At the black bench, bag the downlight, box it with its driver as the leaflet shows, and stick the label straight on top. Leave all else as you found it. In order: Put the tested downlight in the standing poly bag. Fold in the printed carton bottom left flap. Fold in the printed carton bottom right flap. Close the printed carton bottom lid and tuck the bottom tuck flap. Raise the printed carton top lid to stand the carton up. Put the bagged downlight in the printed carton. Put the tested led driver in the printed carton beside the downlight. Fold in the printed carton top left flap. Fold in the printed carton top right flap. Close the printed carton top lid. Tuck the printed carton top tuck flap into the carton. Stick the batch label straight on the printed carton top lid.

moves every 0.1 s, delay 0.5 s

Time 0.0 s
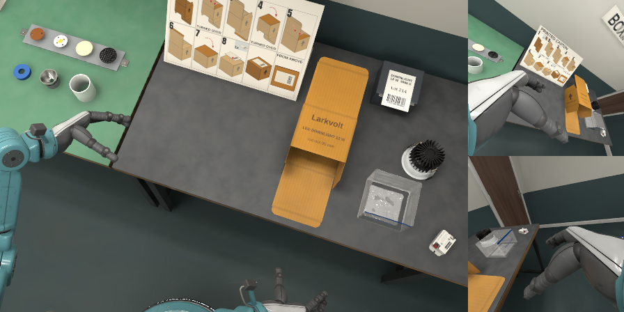C571 R535787267538563568587500452096t515488623i521606624m504606625e517775181 L433740342592532479494458409096t515512623i521394624m504394625e365760276

hold
R501500502502497496500t500502500i500499500e498498494 L503506498504501502500t500494501i500506501m500506500
R502500505504492491500t500507502i500496501m500498500e500494487 L508516495510502506500t500489501i500511501m500512500
R502500507506489487500t500502501i500498501m500497500e510491485 L512523492515503509500t500489501i500512501m500512500
R502499508507488486500 L513524491516503509500t500488500i500512500m500512500
R503499509507488486500 L514524491516503509500t500488500i500511500m500512500
R503499509507488486500 L513524491516503509500t500488500i500511500m500512500
R503500509507488486500 L513525492516503509500t500487500i500511500m500512500
R503500508507488486500 L513525492516503509500t500488500i500512500m500512500
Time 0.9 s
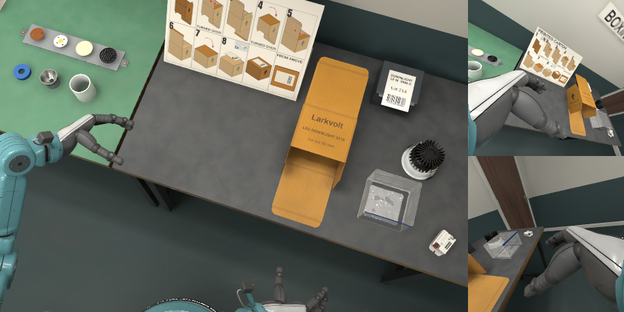C571 R536786269538555574591492460096t515492624i521603625m504605625e518773176 L436746340589541481494469405083t515502624i521405626m504404625e365763273

R504500509507488486500 L513525491516503509500t500490500i500512500m500512500
R504499509507488486500 L513525491515503509500t500491500i500511500m500511500
R504499509506488486500 L513525491515504509500t500492500i500506500m500505500
R504499509506488486500 L513525491516504509500t500497500i500504500m500504500
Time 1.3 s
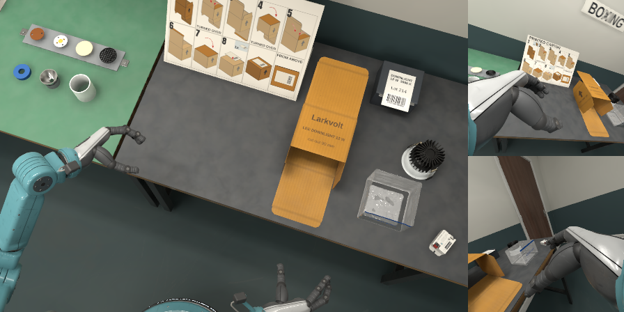C571 R537786273534539586594476474096t515490624i521603625m504604625e528769174 L441757337582556489493491401056t515489624i521418626m504418625e365767267

R504499509505488486500 L513525491516503509500t500497500
R504499509504489486500 L514525490516503509500i500503499
R504499509504489486500 L513526490516503509500t500494499i500505499m500503499
R504498510503489486500 L513526491516503509500t500498500i500499500m500501500
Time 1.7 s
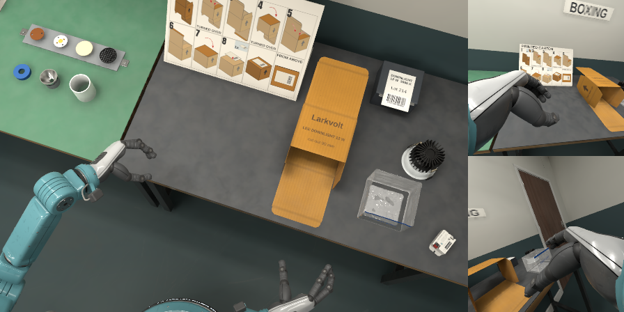C571 R538785277524525594590459487096t515490624i521603625m504604625e537765176 L447768333573568500487513402031t515477625i521431626m504431625e365771260

R504498510502489486500 L513525491516503509500i500498500
R505498510501489485500 L513526491515503509500m500499500
R505498511501489485500 L513526490515503509500t500501500i500499500m500499500
R504497511500489485500 L513526490516503509500
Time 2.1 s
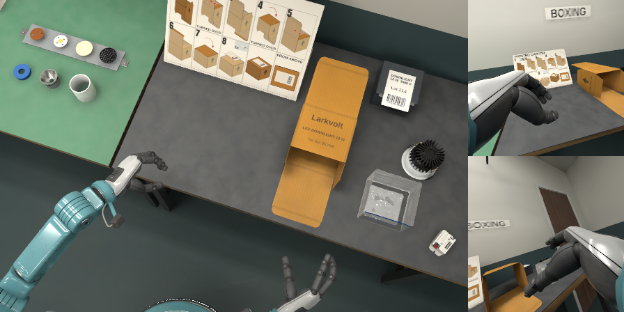C571 R539784281512514598581441499096t515490624i521603625m504604625e545762179 L452779330564576514480534408026t515474624i521435625m504433625e367775253

R504497510499490485500 L513526491516503509500
R504497510498490485500e519485513 L513527491516503509500
R504497510498490484500e519484513 L513527491516503509500
R504497511497490484500e518484512 L513527491515503509500
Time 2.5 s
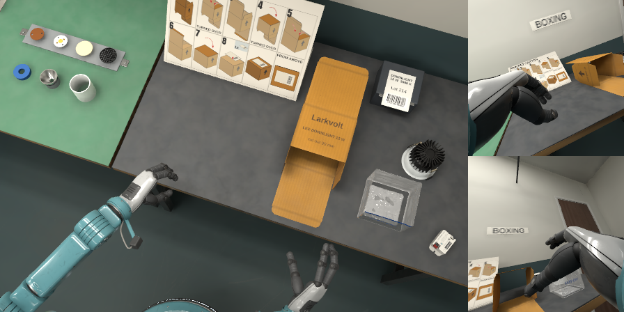C571 R541783286499511599565425509096t515490624i521603625m504604625e552759184 L457790327554579529470550419025t515473624i521433625m504433625e370778246

R504497511496491484500e517483511 L510520493511503507500
R504496511496492484500
R503497508497494488500 L500502499
R501498504498497494500
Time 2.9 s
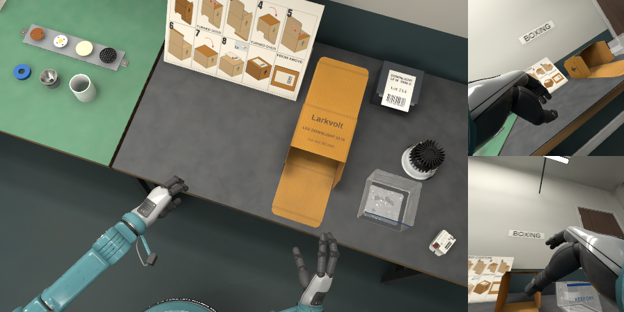C571 R542782290486515598545413519096t515490624i521603625m504604625e560753189 L462801323545577545459563434026t515474624i521433625m504433625e377781237

hold
hold
R500500501500500499500 L500499500501500500500
R501499505498497494500
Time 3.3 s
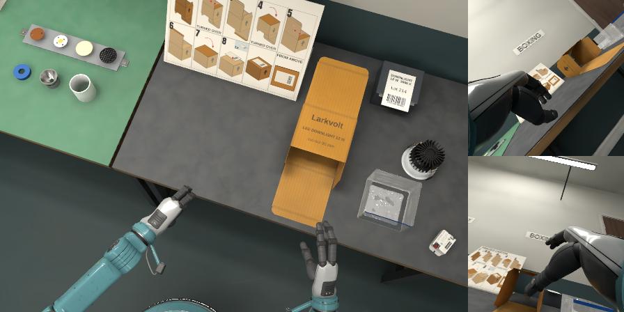C571 R543781294479523595522407528096t515490624i521603625m504604625e566746193 L465806322542575552453566442026t515474624i521433625m504433625e380782234

R503497509495494487500
R504496511494492484500
R503496511493492484500
R503496511492493485500
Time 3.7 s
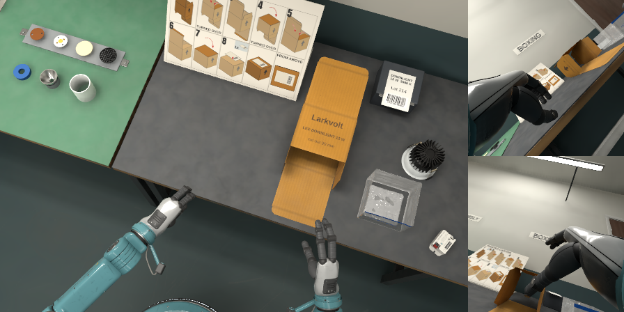C571 R543781295479525595520406529096t515490624i521603625m504604625e567745194 L465806322542575552453567442026t515474624i521433625m504433625e380782234

R503495512492494485500
R503495512491495485500
R502495512490495485500
R502495512489496486500
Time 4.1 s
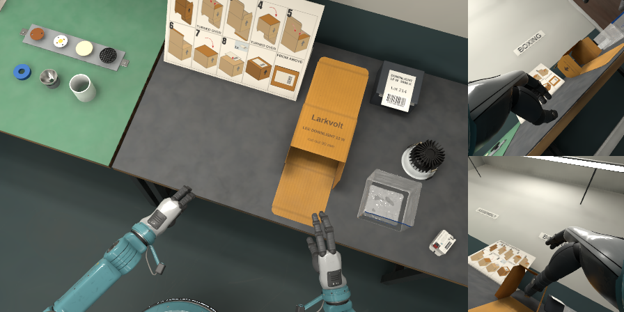C571 R544780299476537590497407537096t515490624i521603625m504604625e572738197 L465806322542574552453567442026t515474624i521433625m504433625e381782233

R502495513489497486500
R502495513488497487500
R502495513487497487500
R502495513487498487500
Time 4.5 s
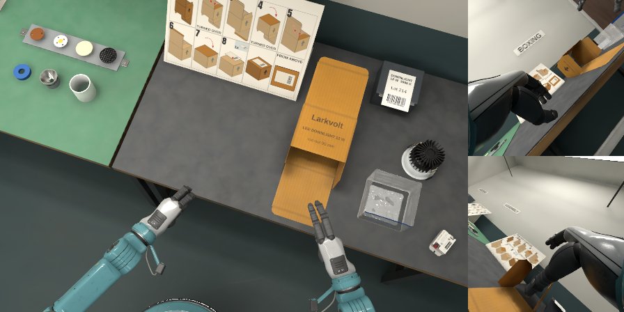C571 R545778304479553582474416548096t515490624i521603625m504603625e576728201 L465806322542574552453567442026t515474624i521433625m504433625e381782233

R501496512487499487500
R501497510489500490500
R501497508491501492500
R501497508492501493500
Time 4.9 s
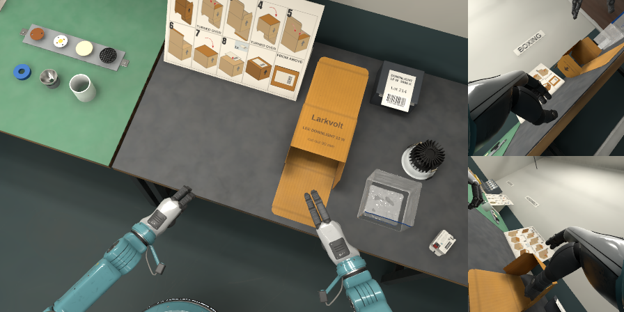C571 R547777309488570570457433560096t515490624i521603625m504603625e578720204 L465806322542574552453567442026t515474624i521433625m504433625e381782233

R501498508491501493500e502494512
R502497511489501491500
R502496513486501488500
R500496514485500488500
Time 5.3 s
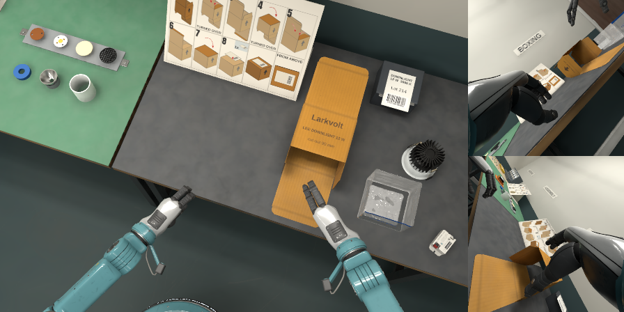C571 R548776313500581558447451569096t515490624i521603625m504603625e579718206 L465806322542574552453567442026t515474624i521433625m504433625e381782233

R501496514486500488500
R501496511488501490500
R501497509490501492500
R501498507493501493500
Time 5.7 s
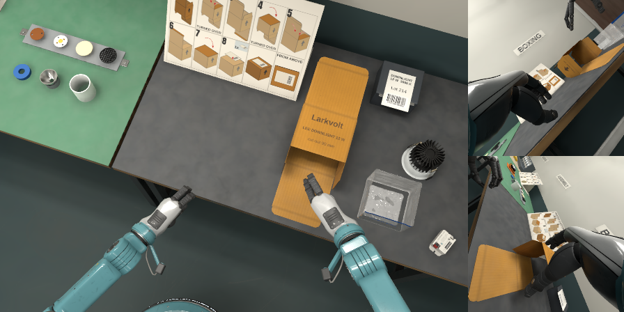C571 R549776316512589544443470576096t515490624i521603625m504603625e579719212 L465806322542574552453567442026t515474624i521433625m504433625e381782233

R501499505495501495500
R500500502497500498500
R500500501499500499500
hold
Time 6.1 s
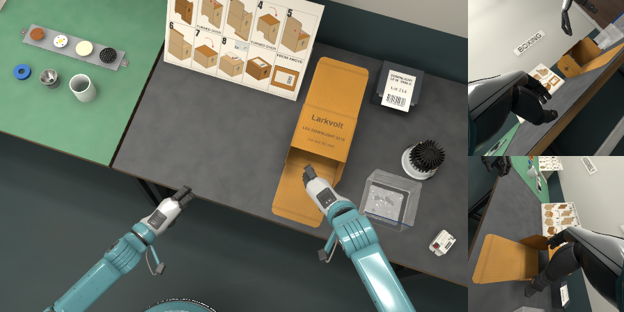C571 R549774321525593527441493580096t515491624i521603625m504603625e577725222 L465806322542574552453567442026t515474624i521433625m504433625e381782233

hold
hold
B500497501
B500491504
